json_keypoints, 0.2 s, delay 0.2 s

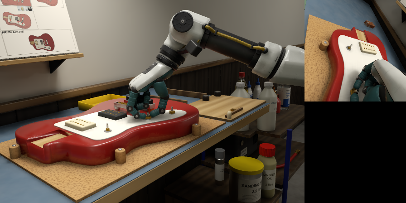R 555 -261 52, 0 0 -100, 87 50 0, 3, tips 17 34 106, 19 58 109, 7 45 69, -10 40 63, -21 40 57. Base. Camera 343 369 258, 29 -93 -24, -96 -29 -4
{"arm": {"points": [554.4, -260.9, 171.7, 544.8, -266.5, 51.7, 564.3, -255.1, 51.7], "thumb": [17.3, 34.0, 106.2], "index": [18.9, 58.4, 108.8], "middle": [6.8, 44.8, 69.2], "ring": [-9.6, 40.4, 62.9], "little": [-21.0, 40.2, 56.6]}, "base": [0.0, 0.0, 0.000]}

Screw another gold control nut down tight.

{"arm": {"points": [554.7, -259.7, 170.9, 543.1, -266.5, 50.9, 566.6, -252.9, 50.9], "thumb": [15.6, 31.9, 105.5], "index": [21.1, 63.6, 108.0], "middle": [6.8, 44.8, 69.3], "ring": [-9.7, 40.4, 63.0], "little": [-20.6, 40.3, 56.6]}, "base": [-0.1, 0.2, 0.000]}
